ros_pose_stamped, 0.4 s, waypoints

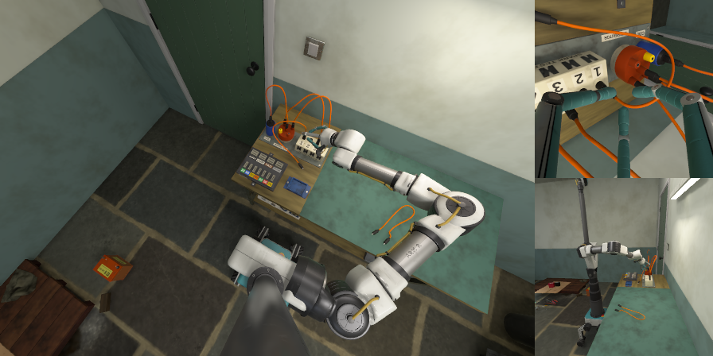R 639 117 190, 32 61 -72, 48 55 68, 26, tips 0 -19 200, 17 10 200, -16 9 200. Base. Camera 43 21 1069, 32 18 -93, 47 -88 0
pose: {position: {x: 0.6389, y: 0.1169, z: 0.1896}, orientation: {x: 0.299, y: 0.878, z: 0.368, w: 0.056}}
gripper: {position: 0.0257}
thumb: {thumb_x: 0.0000, thumb_y: -0.0190, thumb_z: 0.1998}
index: {index_x: 0.0171, index_y: 0.0102, index_z: 0.1997}
middle: {middle_x: -0.0164, middle_y: 0.0091, middle_z: 0.1995}
base: {forward: 0.0000, left: 0.0000, turn_left: 0.000}

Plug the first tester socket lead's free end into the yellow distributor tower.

pose: {position: {x: 0.5659, y: 0.0975, z: 0.1429}, orientation: {x: 0.275, y: 0.943, z: 0.175, w: 0.071}}
gripper: {position: 0.0253}
thumb: {thumb_x: 0.0000, thumb_y: -0.0191, thumb_z: 0.1998}
index: {index_x: 0.0170, index_y: 0.0102, index_z: 0.1998}
middle: {middle_x: -0.0168, middle_y: 0.0094, middle_z: 0.1994}
base: {forward: 0.0000, left: 0.0001, turn_left: 0.000}
